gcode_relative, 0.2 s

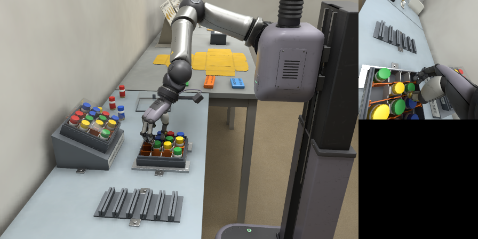R 413 166 70, 0 0 -100, 71 71 0, 27, tips 12 20 105, 20 59 105, 6 59 106, -9 34 53. Base. Camera 264 992 533, 9 -90 -43, -100 -10 0

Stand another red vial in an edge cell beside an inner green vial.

G91 G1 X13.0 Y-19.9 Z22.5 A-0.3 B-0.8 C1.1 S26.2
